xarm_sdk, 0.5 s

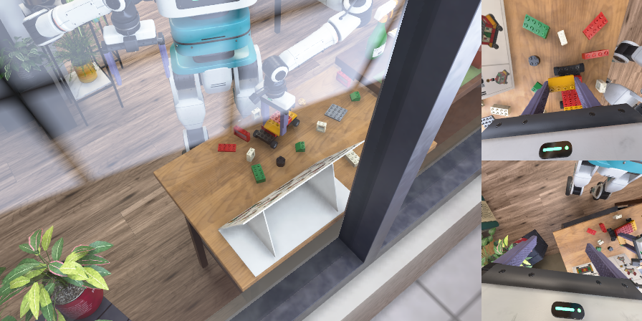R 377 -228 372, 0 0 -100, 0 100 0, 128. L 402 155 85, 0 1 -100, -77 -64 0, 63. Base. Camera 1348 -73 1215, -59 6 -81, 17 98 -5
right.set_servo_cartesian([376.7, -227.6, 372.2, -180.0, 0.0, 180.0])
right.set_gripper_position(850)
left.set_servo_cartesian([401.9, 154.8, 84.9, -179.8, 0.5, -50.6])
left.set_gripper_position(416)
base.move(0.0, 0.0, 0.0)

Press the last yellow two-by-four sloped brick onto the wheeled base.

right.set_servo_cartesian([376.9, -227.5, 371.9, -180.0, 0.0, 180.0])
left.set_servo_cartesian([393.9, 126.4, 76.9, -179.9, 0.2, -50.7])
left.set_gripper_position(350)
base.move(0.0, -0.1, 0.0)
